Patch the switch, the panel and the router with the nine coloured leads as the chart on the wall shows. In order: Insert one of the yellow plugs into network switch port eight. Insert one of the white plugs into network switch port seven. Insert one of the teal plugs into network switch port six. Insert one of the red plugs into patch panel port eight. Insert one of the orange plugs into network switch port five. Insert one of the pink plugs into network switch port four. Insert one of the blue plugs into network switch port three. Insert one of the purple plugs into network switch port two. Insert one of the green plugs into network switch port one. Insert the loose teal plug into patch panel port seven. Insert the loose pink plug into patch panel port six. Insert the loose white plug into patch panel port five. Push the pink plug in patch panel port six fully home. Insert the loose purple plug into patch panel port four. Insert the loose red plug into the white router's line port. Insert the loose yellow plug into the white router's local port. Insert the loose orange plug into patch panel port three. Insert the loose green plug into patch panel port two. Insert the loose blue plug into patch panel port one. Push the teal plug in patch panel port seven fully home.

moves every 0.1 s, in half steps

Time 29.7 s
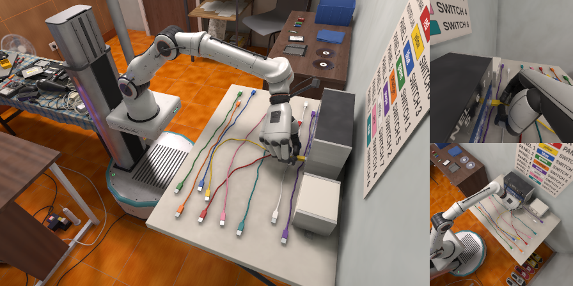C546 R556666386541587473448499415000t522553655i526580657m509561601r486557590l470555581e451604479

R514496496m500500495r500500496l501501496
R517496494r500501496
R515498495m500500496r500501496l500501497
Rt506517492m500500496r500501496l500501497
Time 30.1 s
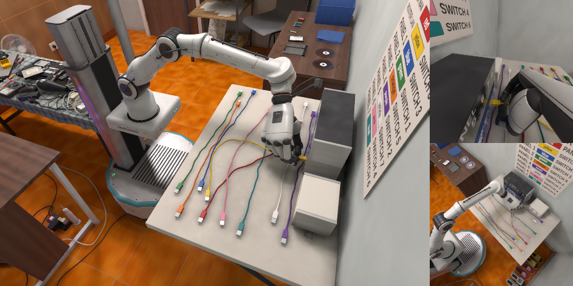C546 R558665386542587473448499415000t521553654i526580657m509561595r486557585l470557577e452606479

hold
Rm500500496r500501496l500501497
Rt505516492i503484491
R505498497t503508497i502492496m500500499r500500499l500500499
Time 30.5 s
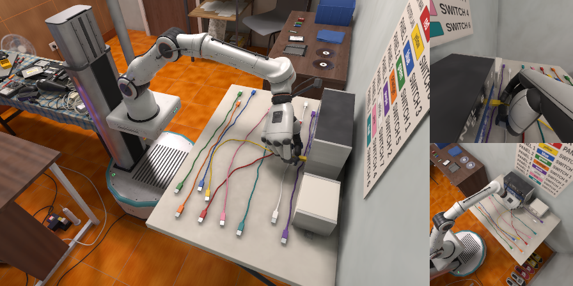C546 R558665386542587473448499415000t521553654i526580657m509562591r486558581l469558573e452606479

R502498499t500499500i500499500m500500502r500499502l500499502
R496498502i500501500
R494498505t500498500i500502500
R491494509t500497500i500503500
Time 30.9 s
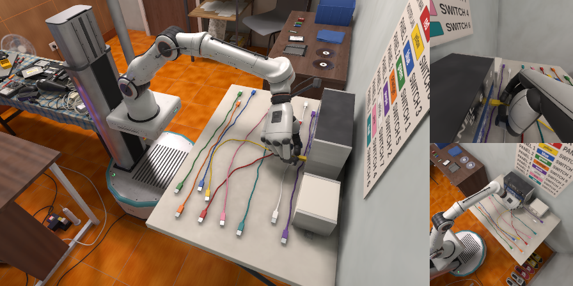C546 R557665386542587473448498414000t521552654i526582657m509562593r486557583l469557575e451604479

R489486510t500496500i499504500
R487470510t501495500i499506500m500500505r500499503l501500502
R484460512t502496500m500500509
R476444516500498500500t503497500i500503499m499500509r499501506l501497504
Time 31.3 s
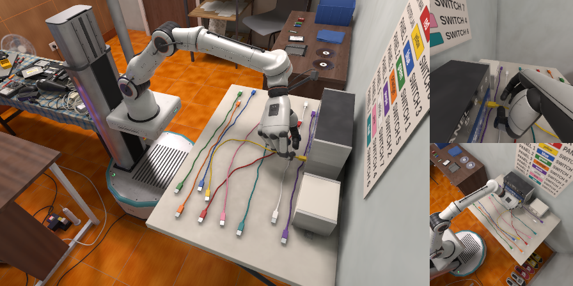C546 R554659389542587473449498414007t522547654i525588657m509561599r487556586l470557577e448601481

R468428522m499500507r499501505l501497504
R469432541503484505500r499501505l501498504
R477450568505462511500i500499500m500501503r500500503
R488470586507448514500r500500503l500500502
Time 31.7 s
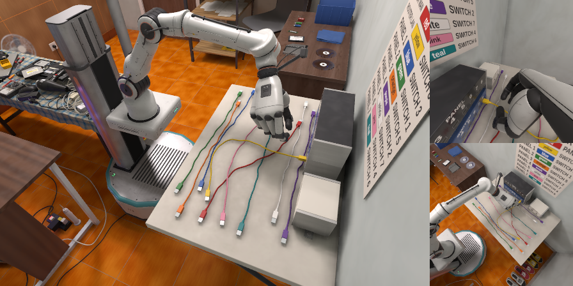C546 R549646401542589483466498406008t524545654i525588657m509561605r486557591l470554582e437590487

R496484588506444517500r500500503l500500502
R502494588506444517500l500501502
R506498583503444516500
R515498579501444517500l500501501
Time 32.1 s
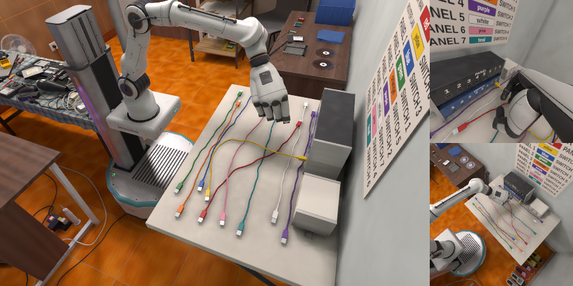C546 R550646420533595501509498400008t524545654i525588657m509562605r486557594l470555584e427583493

R524500579501444515500
R533502575499444516500
R542500571498444514500
R554502567495442513500
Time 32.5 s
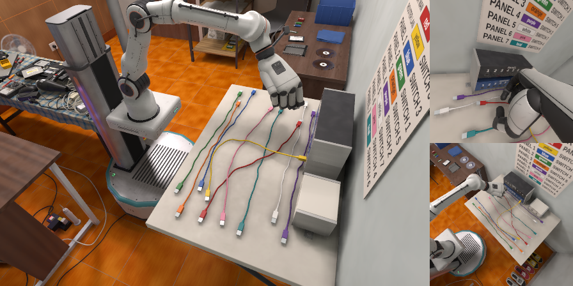C546 R557646437518598509549499413008t524545654i525588657m509562605r486557594l469555584e428584494

R561506564493442512500
R569508562493444512500
R578512561492444511500
R576526557490446507500
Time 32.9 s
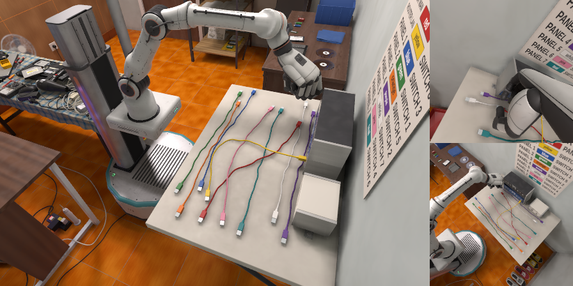C546 R572649451504600506581500442008t524545654i525588657m509562605r486557594l469555584e439590493

R574542553489448505500
R560556542493458503500
R541566529496472500500
R520560515499486498500
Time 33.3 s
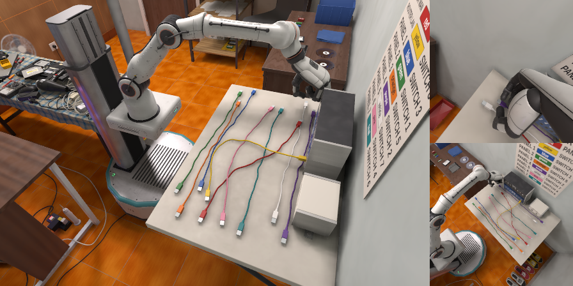C546 R583661459499600500594501466008t524545654i525588657m509562605r486557594l469555584e451599492

R507546506501494497500
R502528499
hold
R497500499
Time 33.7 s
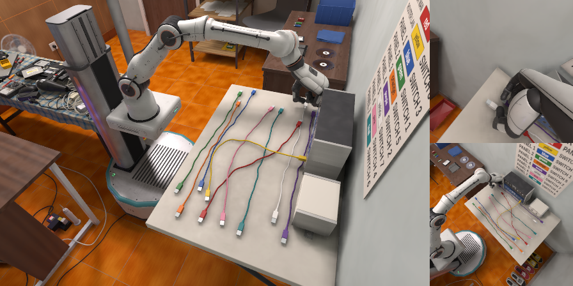C546 R584667459499600500595501468008t524545654i525588657m509562605r486557594l469555584e452600492

hold
hold
R498500501
R498504505
R499508507500502500500
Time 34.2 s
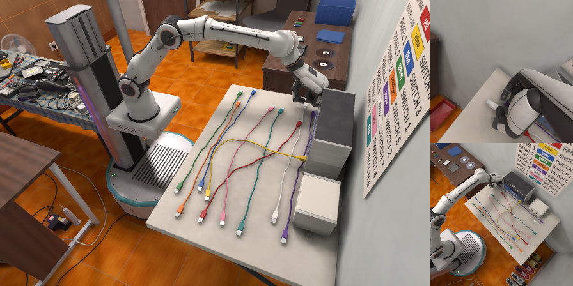C546 R584667460500600501595500468008t524545654i525588657m509562605r486557594l469555584e451600492

R498508505
R498508505
R498506505
R498508505
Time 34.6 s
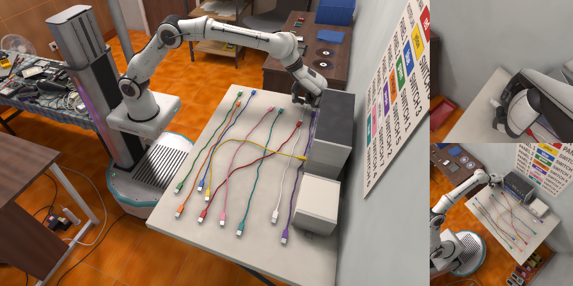C546 R584669461500600500594500467008t524545654i525588657m509562605r486557594l469555584e451599493

R497508504499502498500
R497508504
R497508504
R497510504
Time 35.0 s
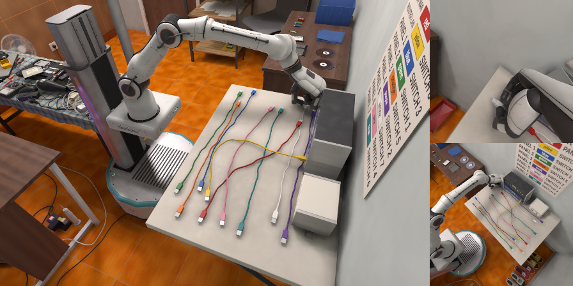C546 R584672462500600500594500466008t524545654i525588657m509562605r486557594l469555584e451599493

R498510501
hold
R497502499
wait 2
Rt500504500i500497500
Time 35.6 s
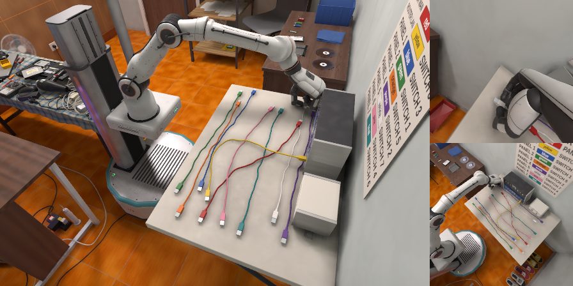C546 R584673462501600500594499466008t524545654i525587656m509562605r486557594l469555584e451599493

Rt500505500i500496500
hold
Rt500503500i500496501
Rt500502500i500496501
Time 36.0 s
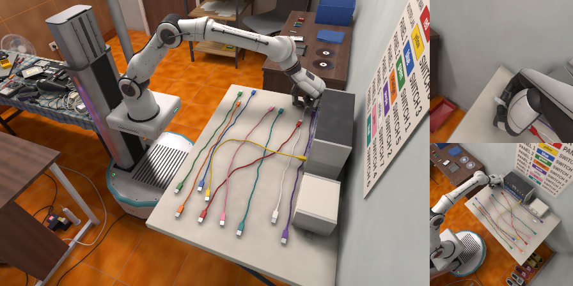C546 R584673462501600500594499466002t524550654i525584656m509562605r486557594l469555584e451599493

Rt500498500i500501501
Rt501501498i501498498m500500499r500500498l501500499
Rt501505497i501495497m500499495r500500496l501501496
R498498501t501508497i501493497r500500496
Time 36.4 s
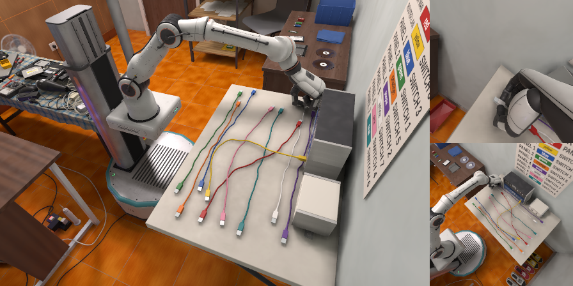C546 R584673462501600500594499466001t524550653i526582655m509562604r486557592l470555583e451599493

R496488502m500500495r500500496l501501496
R494478505498496501500t501507498i501493498m500500495r500500496l501501497
R491474513498490501500t501507497r500500496l501501497
R486480522500484500500t501508497m500500496r500501496l500501497
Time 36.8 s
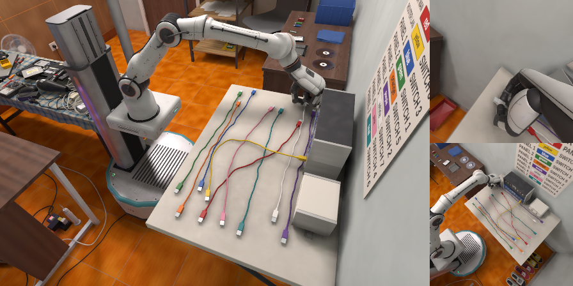C546 R583670464500600499595500469000t524551654i526581656m509561597r486557587l470557578e450598494

R482496526500480500500i501492497m500500496r500501496l500501497
R483510524502482499500
R490518516502488499500m500500496r500501496l500501497
R494516507
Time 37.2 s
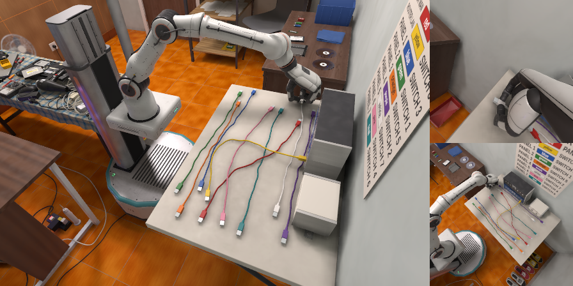C546 R580672469501600499598499482000t524551654i526581656m509561593r486558583l470558575e447595495

Rm500501497r500501497l500501498
R497500499
Rm500502498r499502498l500501499
hold
